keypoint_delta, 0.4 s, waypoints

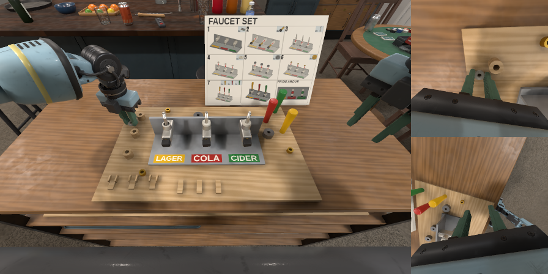R 324 243 221, 0 100 0, 50 0 -86, 40. L -263 413 405, -1 100 0, 97 1 -25, 21. Base. Head 0 51. Camera 437, 0 78 63, 100 0 0

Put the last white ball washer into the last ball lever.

R500500500 L516444488483500509522501498
